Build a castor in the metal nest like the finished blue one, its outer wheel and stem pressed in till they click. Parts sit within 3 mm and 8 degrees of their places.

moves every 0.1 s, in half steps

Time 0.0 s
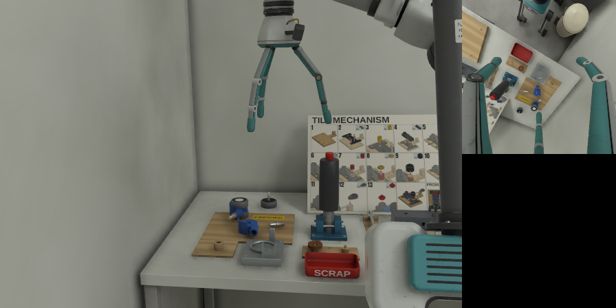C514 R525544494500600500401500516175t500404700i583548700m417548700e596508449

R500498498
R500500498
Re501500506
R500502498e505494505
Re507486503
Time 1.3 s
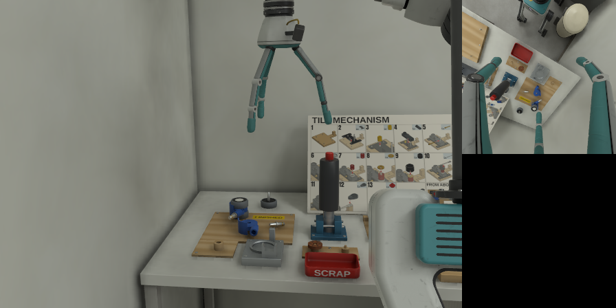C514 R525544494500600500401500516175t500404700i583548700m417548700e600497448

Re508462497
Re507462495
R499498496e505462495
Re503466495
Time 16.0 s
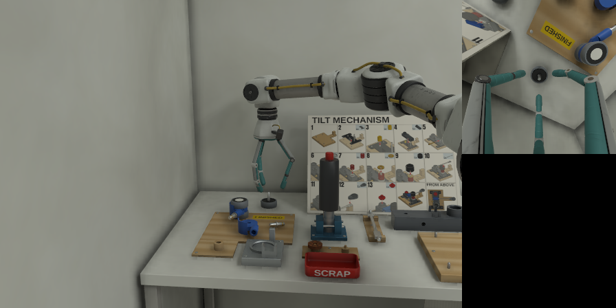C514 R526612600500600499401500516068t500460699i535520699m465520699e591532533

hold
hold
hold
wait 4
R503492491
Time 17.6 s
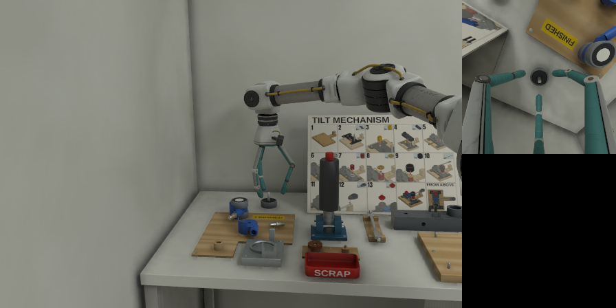C514 R526617599500600500401500516068t500460699i535520699m465520699e591533533

R501542494
R503536495
R501524496
R501512496
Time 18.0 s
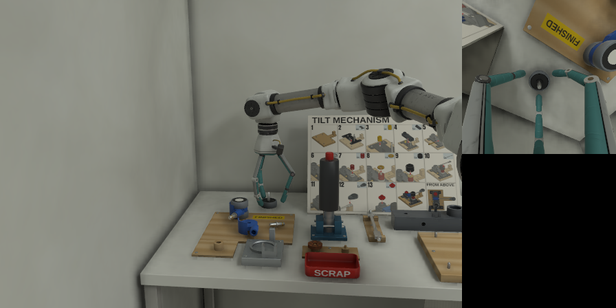C514 R526623599500600500401500516068t500460699i535520699m465520699e591536533

hold
hold
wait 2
Rt500505500i496498500m504498500
hold
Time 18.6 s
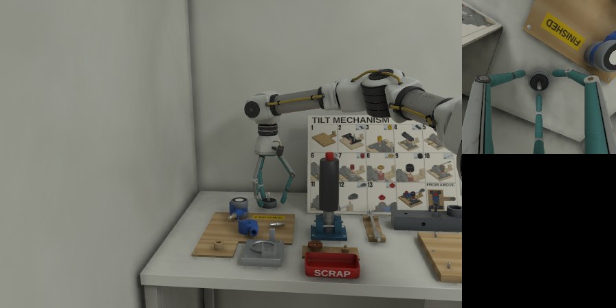C514 R526623599500600500401500516066t500460700i534520699m466520699e591536533

Rt500505500i496498500m504498500
Rt500505500i496497500m504497500
Rt500505500i496497500m504497500
Rt500505500i496497500m504497500
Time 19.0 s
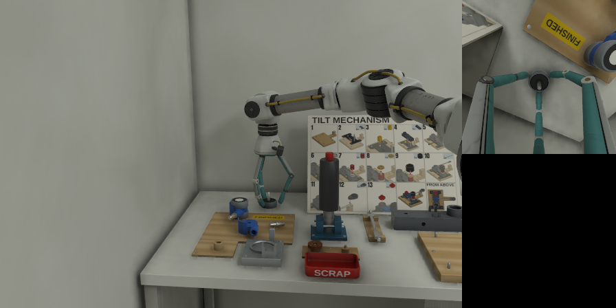C514 R526623599500600500401500516053t500468700i529516700m471516700e591536533

Rt500505500i495498500m505498500
Rt500505500i495498500m505498500
Rt500501500i499500500m501500500
Rt500507498i490494497m510494497
Rt500515495i480488493m520488493
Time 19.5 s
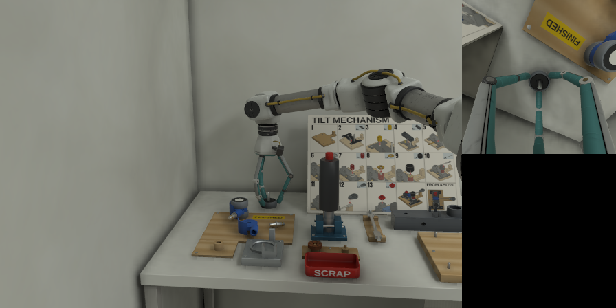C514 R526623599500600500401500516045t500472699i526515699m474515699e591536533

Rt500521493i473484490m527484490
R501484492
R500464488
R499446468i473484491
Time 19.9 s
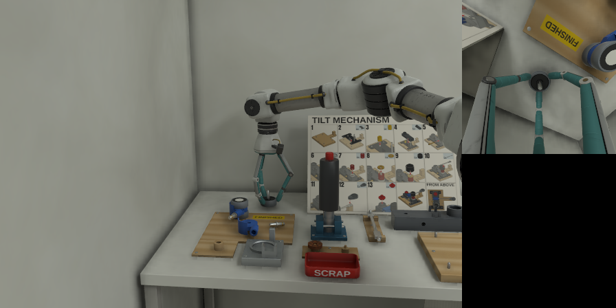C514 R526621598500600500401500516044t500474698i525515699m475515699e592536533

R496434436t500518495e541460502
R494434404e559456503
R493434384e561458503
R491442372e559466501
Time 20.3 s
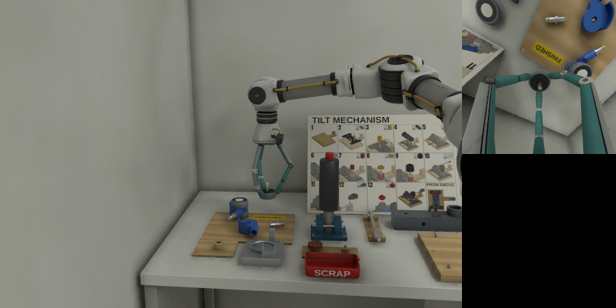C514 R524611585500600501401500516044t500474698i525515699m475515699e601529534

R490452366
R489464362
R489476360e530482498
R487486358e522484497
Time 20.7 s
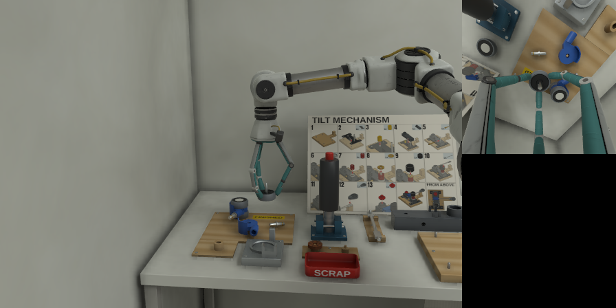C514 R522606563500600501401500516043t500474698i525515699m475515699e609524534

R487492358e514484496
R487496358
R489498358
R489498358
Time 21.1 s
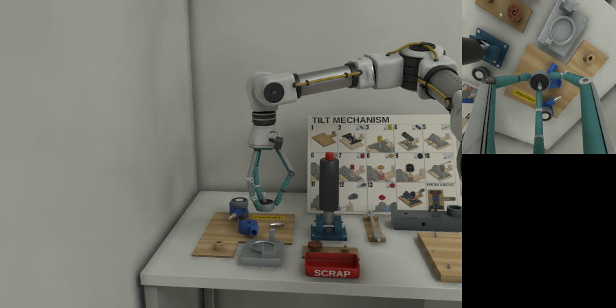C514 R520605542500600501401500516043t500474698i525515699m475515699e611522533

R489496356m527485491e485484494
R489498358e481480493
R490502364e473480492
R491514388
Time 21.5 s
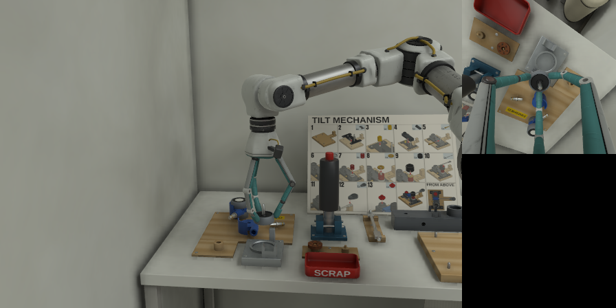C514 R517606520500600501401500516043t500474698i525515699m475515699e608519532

R495530424
R497536456
hold
hold
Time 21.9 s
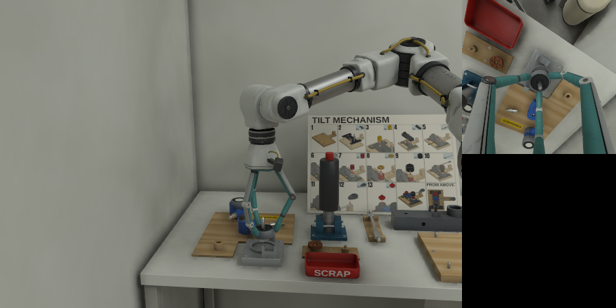C514 R517610513500600500401500516043t500474698i525515699m475515699e605519532

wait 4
R500498498
R500498500
hold
R500498500
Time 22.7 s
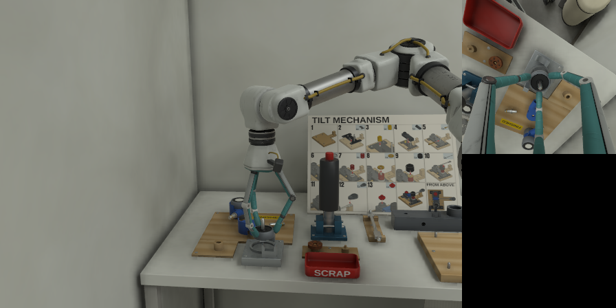C514 R517611513500600500401500516043t500474698i525515699m475515699e605519532

hold
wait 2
R500510498
R500522498500500502500
R500530498
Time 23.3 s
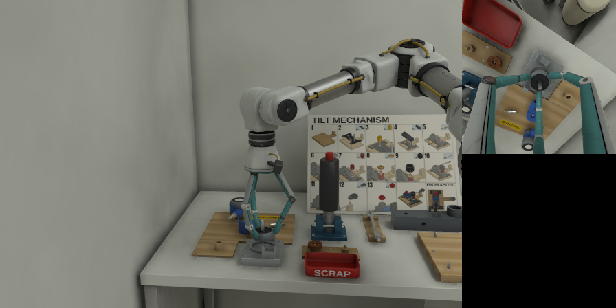C514 R516612513500600500401500516043t500474698i525515699m475515699e604520532

R502530498
R502528498500500502500
R502524498
R500516498
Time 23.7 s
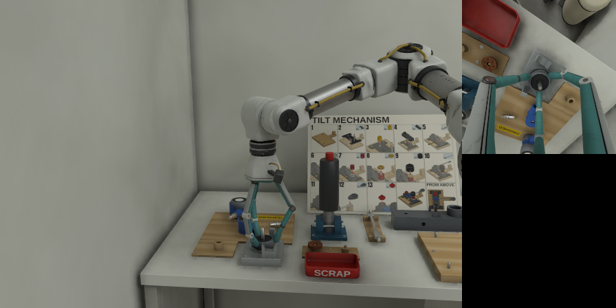C514 R516617513499600500401499516043t500474698i525515699m475515699e604523533

hold
R499502496
Re498496498
hold
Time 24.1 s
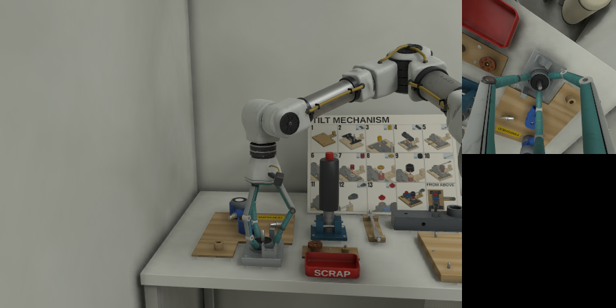C514 R516618513499600500401499516043t500473698i525515699m475515699e604523533

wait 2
R502502498t500513497i479488493m521490494
Rt500504499i493496498m507496498
Rt500499500i501500500m499500500
R502498498t500499500i501501500m499501500
R502476498t500499500i501501500m499501500
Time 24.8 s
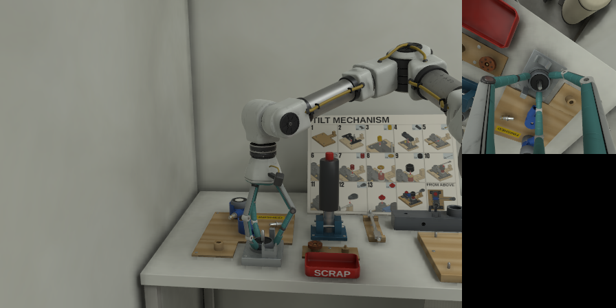C514 R516618513499600500401499516047t500471698i527515699m474515699e604522533

R499454504t500498500i502501500m498501500
R491438532t500494500i505502500m495503500
R483438563t500490500i507504500m492504500
R474454599t500491501
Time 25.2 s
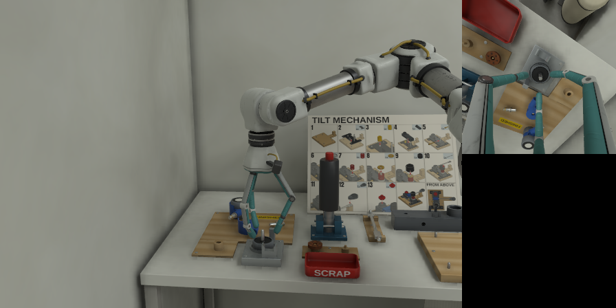C514 R515611517499600500401499516058t500465698i532518699m469518699e605520532

R469472620502498498500e482504499
R465486631e467504497
R467494628
R475510603
